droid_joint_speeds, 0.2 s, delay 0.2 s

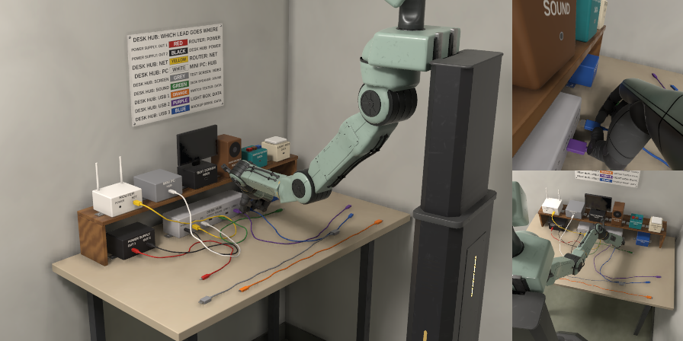R joints 16 37 51 -40 -67 105, 747 -317 803, 40 -10 -91, -24 -97 0, 2, tips 22 41 129, 24 70 132, 8 54 75, -13 52 67. Torso joints 645. Base. Camera -691 1602 1760, 56 -76 -32, -81 -59 0

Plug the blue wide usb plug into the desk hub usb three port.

[-0.01, 0.07, -0.13, -0.03, 0.03, 0.10, 1.00, 0.000, 0.000, 0.000, 0.000, 0.000, 0.000, 0.000, 0.000, 0.000, 0.000, 0.000, 0.000, 0.000, 0.000, 0.000, 0.00]
